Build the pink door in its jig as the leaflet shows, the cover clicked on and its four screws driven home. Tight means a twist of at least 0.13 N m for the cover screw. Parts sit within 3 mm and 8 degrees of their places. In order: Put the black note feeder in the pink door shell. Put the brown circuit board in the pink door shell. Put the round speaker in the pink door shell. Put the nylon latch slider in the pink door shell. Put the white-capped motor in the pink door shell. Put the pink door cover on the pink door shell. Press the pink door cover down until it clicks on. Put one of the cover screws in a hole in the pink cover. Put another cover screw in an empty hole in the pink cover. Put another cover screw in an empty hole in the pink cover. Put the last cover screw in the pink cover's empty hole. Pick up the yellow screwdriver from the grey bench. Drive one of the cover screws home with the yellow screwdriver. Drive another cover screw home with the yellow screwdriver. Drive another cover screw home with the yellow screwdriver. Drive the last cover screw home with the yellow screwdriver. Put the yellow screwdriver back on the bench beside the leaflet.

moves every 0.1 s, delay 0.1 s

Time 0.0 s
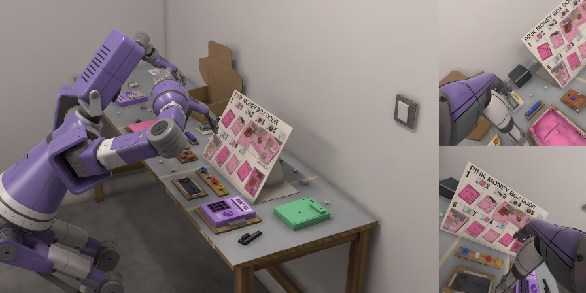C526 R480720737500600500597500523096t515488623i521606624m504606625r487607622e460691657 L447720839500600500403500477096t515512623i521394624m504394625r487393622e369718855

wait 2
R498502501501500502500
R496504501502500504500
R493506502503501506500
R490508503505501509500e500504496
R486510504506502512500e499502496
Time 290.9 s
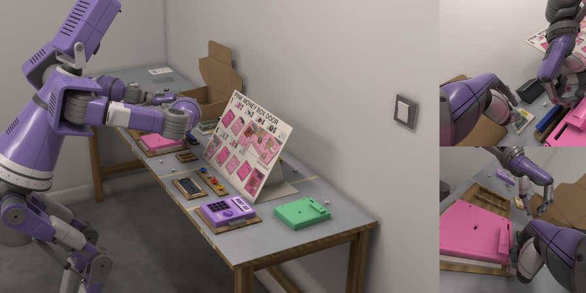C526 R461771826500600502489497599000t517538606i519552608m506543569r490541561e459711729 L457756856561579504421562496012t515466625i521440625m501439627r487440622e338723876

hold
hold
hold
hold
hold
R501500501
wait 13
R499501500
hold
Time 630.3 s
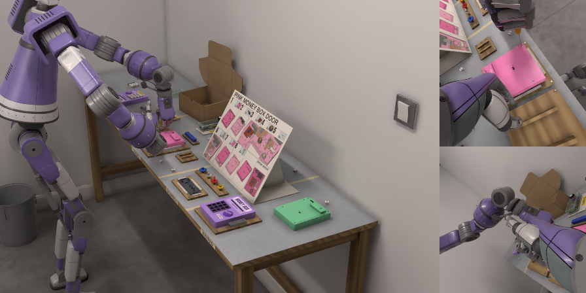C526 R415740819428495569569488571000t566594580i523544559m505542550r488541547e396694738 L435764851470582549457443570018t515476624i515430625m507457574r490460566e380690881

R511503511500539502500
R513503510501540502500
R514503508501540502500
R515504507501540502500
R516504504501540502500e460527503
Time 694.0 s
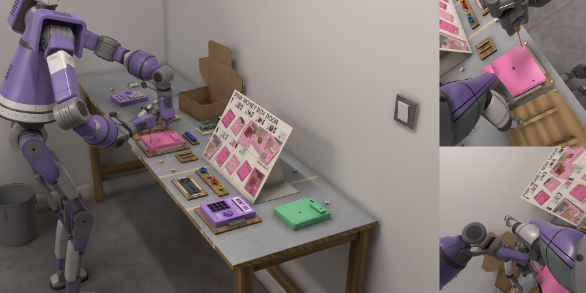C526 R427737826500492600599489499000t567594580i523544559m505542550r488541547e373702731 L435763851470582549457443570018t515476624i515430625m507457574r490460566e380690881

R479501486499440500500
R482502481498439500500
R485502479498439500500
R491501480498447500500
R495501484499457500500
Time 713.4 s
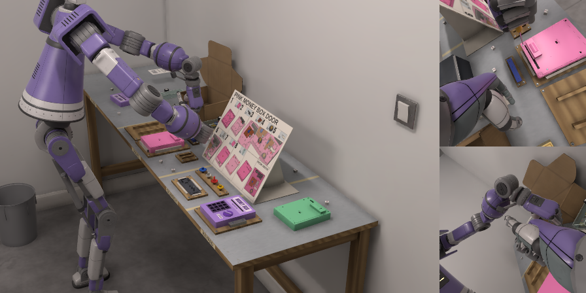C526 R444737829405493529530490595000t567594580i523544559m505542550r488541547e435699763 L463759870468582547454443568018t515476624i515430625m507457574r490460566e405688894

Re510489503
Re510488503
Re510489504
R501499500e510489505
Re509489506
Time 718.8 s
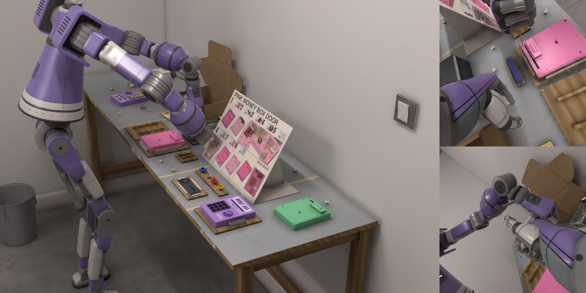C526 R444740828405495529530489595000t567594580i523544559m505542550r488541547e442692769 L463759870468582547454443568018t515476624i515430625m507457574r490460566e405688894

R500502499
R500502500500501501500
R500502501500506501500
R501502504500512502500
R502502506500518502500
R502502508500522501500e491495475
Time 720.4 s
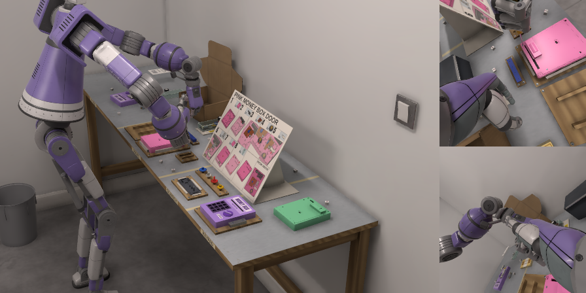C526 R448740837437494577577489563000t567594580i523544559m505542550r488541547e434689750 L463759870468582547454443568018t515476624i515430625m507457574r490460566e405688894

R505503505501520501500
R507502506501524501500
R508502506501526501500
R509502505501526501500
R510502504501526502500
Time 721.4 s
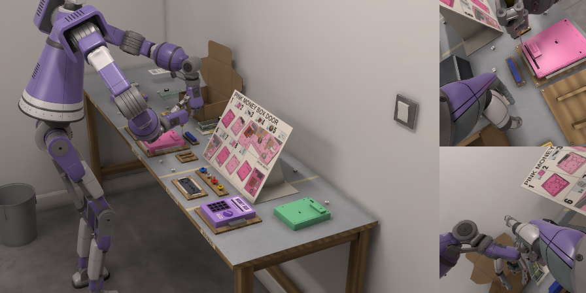C526 R460740842515494599598489484000t567594580i523544559m505542550r488541547e421700746 L463759870468582547454443568018t515476624i515430625m507457574r490460566e405688894

R504503500501511501500
hold
hold
hold
R502502499502507500500
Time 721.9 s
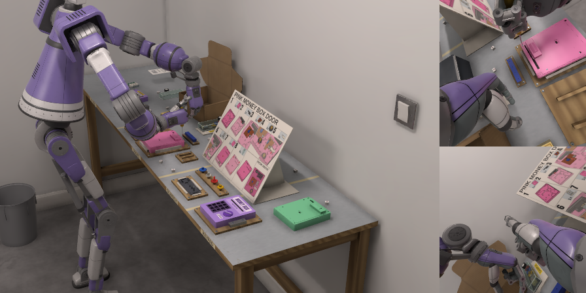C526 R462740842524494597596489475000t567594580i523544559m505542550r488541547e420702747 L463759870468582547454443568018t515476624i515430625m507457574r490460566e405688894

R506502498502514500500
R509502498501521500500
R510502497501526500500e490523520
R511502495501528500500
R511503494501529500500
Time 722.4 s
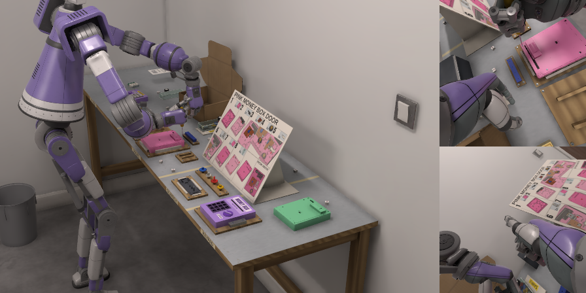C526 R467740840553494585584488447000t567594580i523544559m505542550r488541547e417709751 L463759870468582547454443568018t515476624i515430625m507457574r490460566e405688894

R510503493501529500500
R509503492501529500500
R509502491501529500500e490521536
R507502491502528500500e492518536
R505502492501524499500e489516533
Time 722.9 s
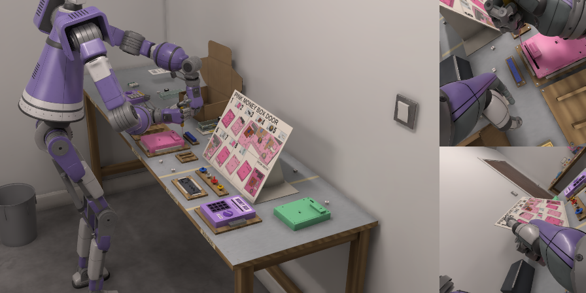C526 R473740835587494548548489413000t567594580i523544559m505542550r488541547e411720766 L463759870468582547454443568018t515476624i515430625m507457574r490460566e405688894

R503503493501519499500e486514527
R501503495501512500500e489508517
hold
hold
hold
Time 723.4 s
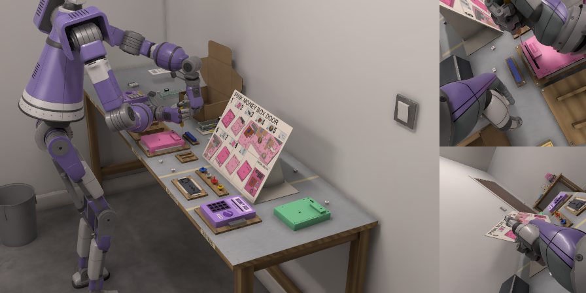C526 R475740832596494528527489404000t567594580i523544559m505542550r488541547e406725776 L463759870468582547454443568018t515476624i515430625m507457574r490460566e405688894

R499499499
R499496500501498499500e493502497
R497494504501487498500e492498481
R493495509501473499500e500488462
R488497512500458499500e512474444
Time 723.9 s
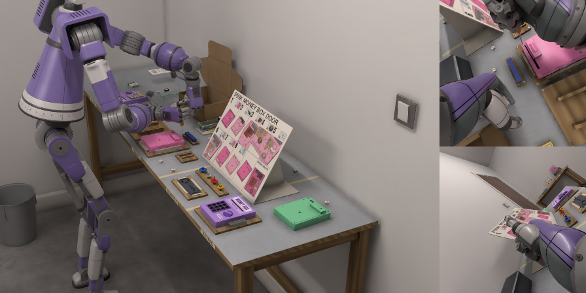C526 R473738834589493546545490411000t567594580i523544559m505542550r488541547e405724768 L463759870468582547454443568018t515476624i515430625m507457574r490460566e405688894

R484499512500449499500e522460439
R480500510500444500500e527450442
R478500507500444500500e529448456
R476501502499443500500e530450469
R478501497499445500500e530458484
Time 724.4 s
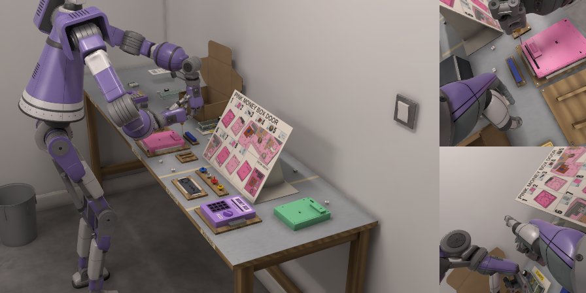C526 R460737842514492599598489485000t567594580i523544559m505542550r488541547e418701744 L463759870468582547454443568018t515476624i515430625m507457574r490460566e405688894

R480501492499446500500e531466498
R482502490498447500500
R484502487498448500500
R485502483498445500500
R489501483498451500500
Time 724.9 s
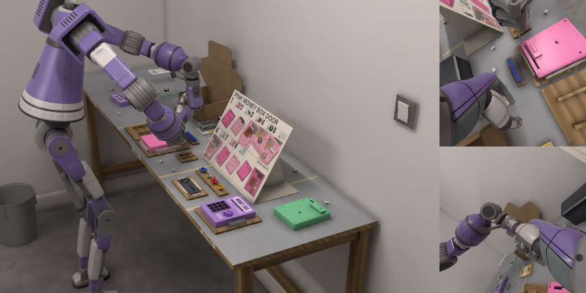C526 R447738835428493569570488571000t567594580i523544559m505542550r488541547e433691751 L463759870468582547454443568018t515476624i515430625m507457574r490460566e405688894

R494500485498461500500
R497500489499472500500
R498502493500482500500
R499502496500490500500
hold
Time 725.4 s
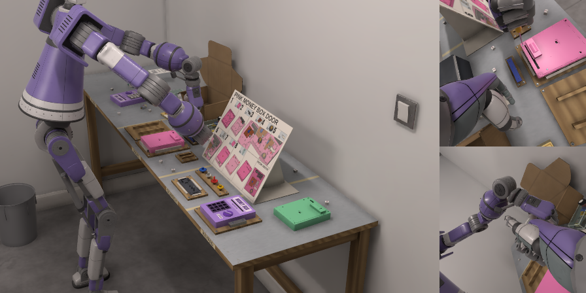C526 R444739828405494531531490594000t567594580i523544559m505542550r488541547e440694766 L463759870468582547454443568018t515476624i515430625m507457574r490460566e405688894

hold
hold
R500501500
R500503500
R498504500
R498504500
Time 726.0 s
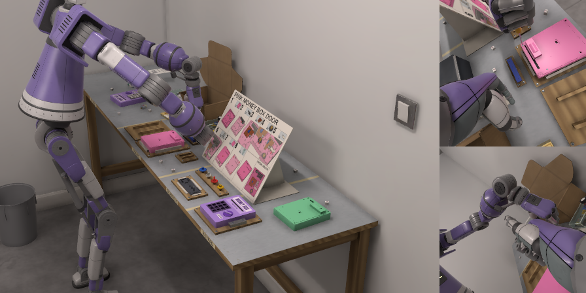C526 R444739828405494530530490595000t567594580i523544559m505542550r488541547e441694767 L463759870468582547454443568018t515476624i515430625m507457574r490460566e405688894

R499503501500504500500
R500503503500510501500
R501502506500517501500
R502502508500522501500e490495474
R503502509500526501500e487495472
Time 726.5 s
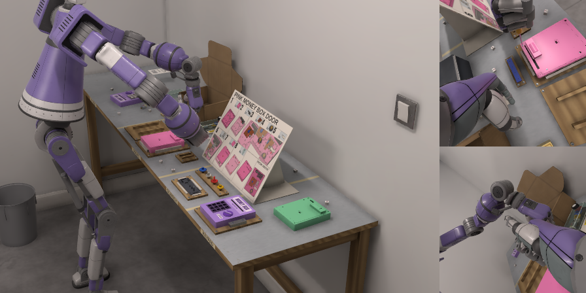C526 R445740831413495549550489586000t567594580i523544559m505542550r488541547e438692759 L463759870468582547454443568018t515476624i515430625m507457574r490460566e405688894

R505503510500529502500e484498472
R506503510500531502500
R507503510500532502500
R509503509501532502500
R510503507501532502500
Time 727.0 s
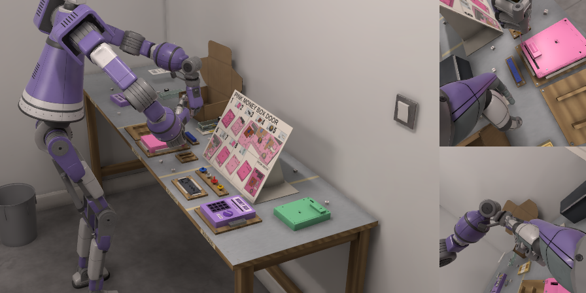C526 R450740838450494586586488549000t567594580i523544559m505542550r488541547e428692746 L463759870468582547454443568018t515476624i515430625m507457574r490460566e405688894

R511503506501533502500
R512503505501532501500
R513503504501533501500e479520500
R514503503501534502500e479524505
R514503501501535502500e478528510
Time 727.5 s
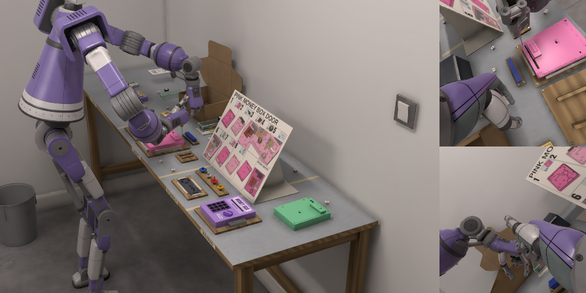C526 R459740841506494600599488493000t567594580i523544559m505542550r488541547e417701743 L463759870468582547454443568018t515476624i515430625m507457574r490460566e405688894

R514503500501535501500e478531516
R514503498501535501500
R514503496501537501500
R514503494501537500500
R513503492501537500500
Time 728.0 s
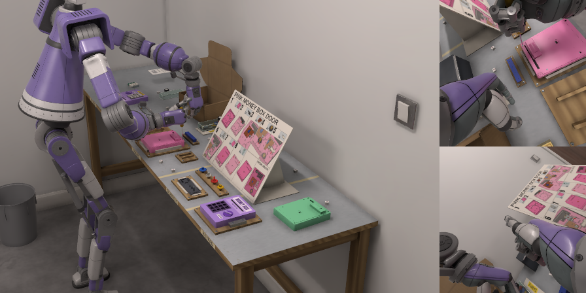C526 R469740839563494577576488436000t567594580i523544559m505542550r488541547e406717755 L463759870468582547454443568018t515476624i515430625m507457574r490460566e405688894

R512503490502537501500e483528546
R511503490502535501500e488523548
R508503491501529500500e491517543
R505503492501524500500e494512536
R503503495501515499500
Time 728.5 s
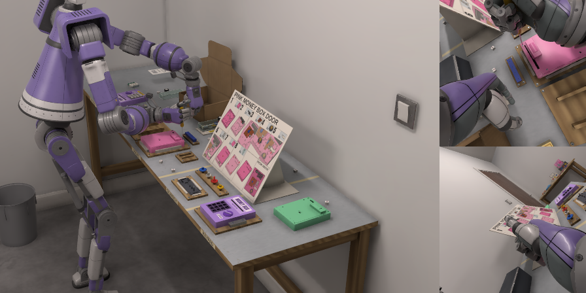C526 R475740833594494532532489406000t567594580i523544559m505542550r488541547e400727775 L463759870468582547454443568018t515476624i515430625m507457574r490460566e405688894

hold
hold
hold
R499499499
R498496499501499499500
R497494503501487499500
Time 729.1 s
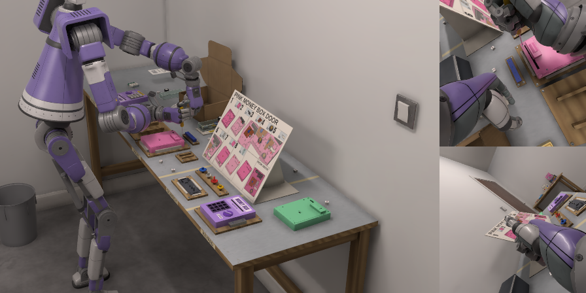C526 R475739832596494528527489404000t567594580i523544559m505542550r488541547e400728777 L463759870468582547454443568018t515476624i515430625m507457574r490460566e405688894

R494495509501473499500
R489497512501459499500e515473443
R483499513500449499500e525460436
R480500510500444500500e531450440
R478500507500444500500e532448454
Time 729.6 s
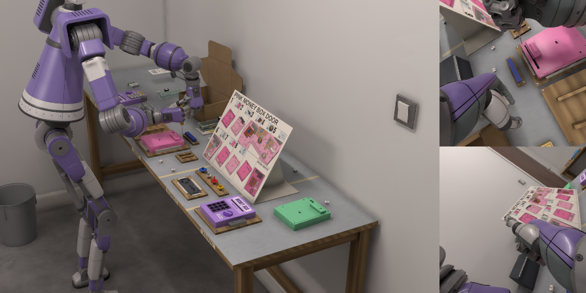C526 R468737839560492580579489440000t567594580i523544559m505542550r488541547e409712750 L463759870468582547454443568018t515476624i515430625m507457574r490460566e405688894

R477500502499443500500e533449468
R478502498499446500500e533457485
R480502493499446500500
R482501489499447500500
R484501486498448500500
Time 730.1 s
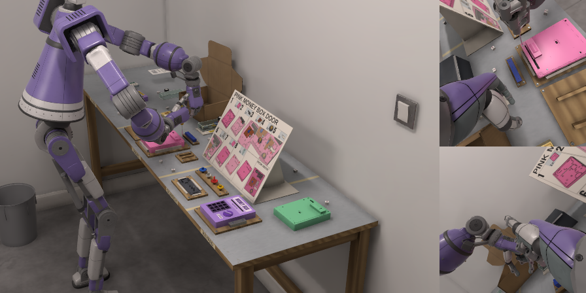C526 R453737840467492594594488532000t567594580i523544559m505542550r488541547e426693744 L463759870468582547454443568018t515476624i515430625m507457574r490460566e405688894

R485501484498446500500
R489501483498451500500
R494501485498461500500
R497501490499472500500
R498502494500482500500
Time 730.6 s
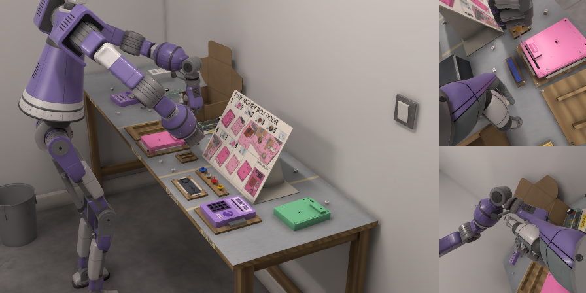C526 R445738830409494542542490590000t567594580i523544559m505542550r488541547e439693762 L463759870468582547454443568018t515476624i515430625m507457574r490460566e405688894

R499501497500490500500
R500500498500495500500
hold
hold
R500502501
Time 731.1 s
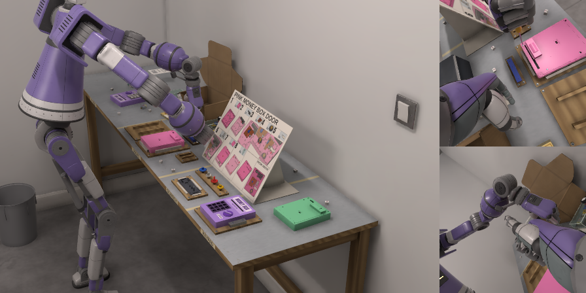C526 R444739828405494529530490595000t567594580i523544559m505542550r488541547e440695766 L463759870468582547454443568018t515476624i515430625m507457574r490460566e405688894

R500503501
R499504500
R498504499500501500500
R498503501500505500500
R499503503500510500500
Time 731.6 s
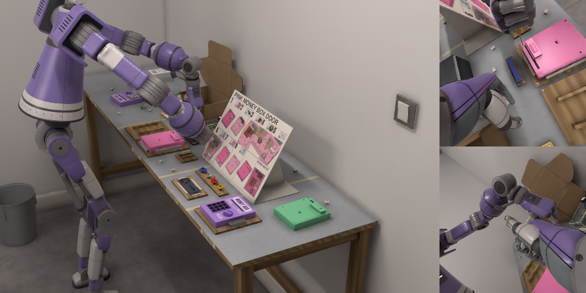C526 R444740828405494531531489594000t567594580i523544559m505542550r488541547e439695765 L463759870468582547454443568018t515476624i515430625m507457574r490460566e405688894

R501503505500516501500e493495479
R503502508500522502500
R504502509500526502500
R504503510500528502500
R506503510500531502500
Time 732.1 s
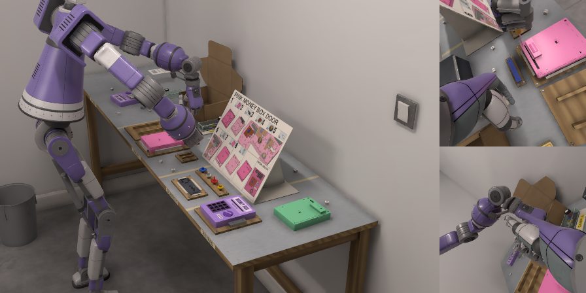C526 R446740833421495561561489578000t567594580i523544559m505542550r488541547e434693752 L463759870468582547454443568018t515476624i515430625m507457574r490460566e405688894

R508503510500532502500
R509503508501532502500
R510503508501533502500
R511503507501532502500
R512503505501532501500e478516495
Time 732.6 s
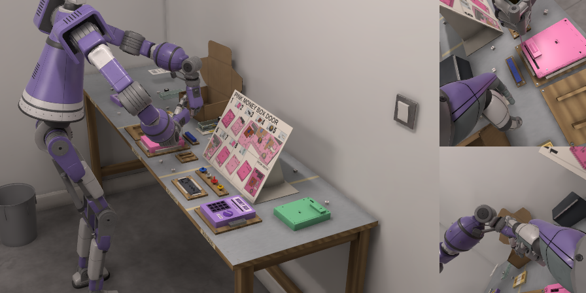C526 R451740839461494592591488539000t567594580i523544559m505542550r488541547e425694744 L463759870468582547454443568018t515476624i515430625m507457574r490460566e405688894

R512503504501534501500e477520499
R513503503501534502500
R514503501501534502500
R514503499501535501500
R514503498501535501500
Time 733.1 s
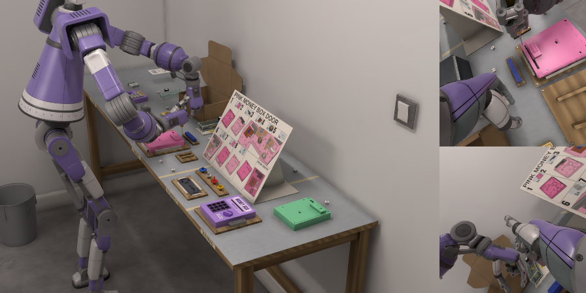C526 R462740841524494597596488476000t567594580i523544559m505542550r488541547e410708745 L463759870468582547454443568018t515476624i515430625m507457574r490460566e405688894

R515503496502537501500e475536532
R514503494502538500500e477534538
R513503492501537500500
R511503491501536501500
R511503490502535500500
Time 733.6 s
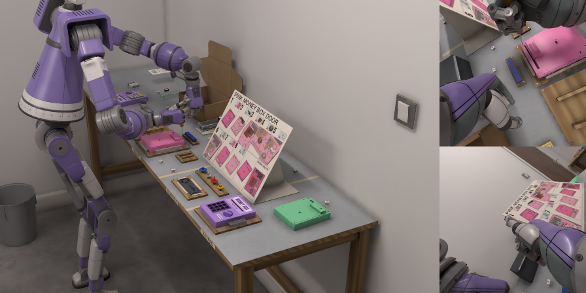C526 R471740837577494564563488423000t567594580i523544559m505542550r488541547e399724764 L463759870468582547454443568018t515476624i515430625m507457574r490460566e405688894

R508503490502531500500
R506503492501525500500
R503503495501514500500e500505523
R501502498502506499500e502502509
R500502499
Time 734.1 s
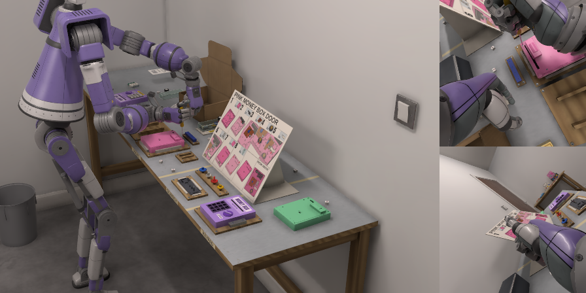C526 R475740832596495528528489405000t567594580i523544559m505542550r488541547e396729778 L463759870468582547454443568018t515476624i515430625m507457574r490460566e405688894

hold
hold
R500499499
R499496499501498499500
R497494503501487499500
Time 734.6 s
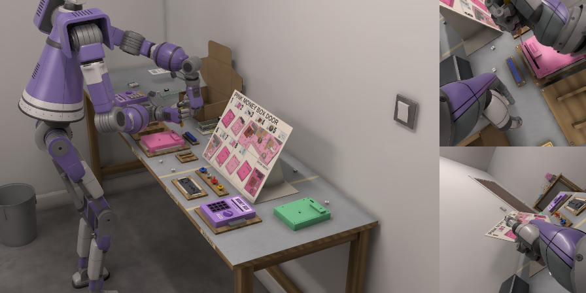C526 R475740832596494528527489404000t567594580i523544559m505542550r488541547e396729777 L463759870468582547454443568018t515476624i515430625m507457574r490460566e405688894

R494495509501473499500
R488497512500459499500e516473441
R484499513500449499500e527460433
R480500510500444500500e533450438
R477501507500444500500e536447452
